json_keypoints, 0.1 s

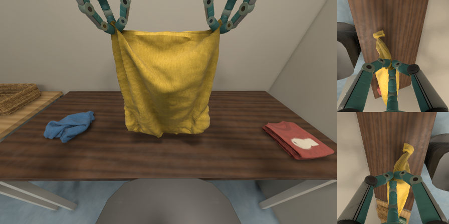R 419 -119 1291, 35 0 -94, -81 50 -30, 2, tips 0 -7 147, 8 6 146, -9 6 146. L 417 124 1291, 36 0 -93, 81 50 31, 2, tips 0 5 147, 10 -7 146, -8 -6 146. Base. Head 0 40. Camera 98 0 1299, 77 0 -64, 0 -100 0
{"right": {"points": [377.5, -119.6, 1403.2, 428.2, -124.9, 1294.0, 410.2, -113.7, 1287.3], "thumb": [0.0, -6.9, 147.2], "index": [8.1, 5.6, 146.4], "middle": [-9.0, 5.6, 146.3]}, "left": {"points": [373.8, 123.8, 1402.9, 425.4, 129.0, 1294.1, 407.6, 118.0, 1287.4], "thumb": [0.0, 4.8, 147.3], "index": [9.7, -7.5, 146.4], "middle": [-7.6, -6.4, 146.2]}, "base": [0.0, 0.0, 0.000], "head": [0.000, 0.700]}

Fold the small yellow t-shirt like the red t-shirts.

{"right": {"points": [394.3, -119.5, 1397.6, 460.5, -135.5, 1293.7, 408.3, -103.2, 1275.3], "thumb": [0.0, 26.1, 122.0], "index": [-28.6, -16.6, 110.4], "middle": [26.9, -15.6, 111.4]}, "left": {"points": [390.6, 123.8, 1397.5, 458.2, 139.9, 1294.4, 405.1, 107.2, 1275.1], "thumb": [0.0, -28.9, 120.9], "index": [-27.0, 15.9, 110.7], "middle": [28.0, 15.9, 110.7]}, "base": [0.8, 0.0, 0.000]}
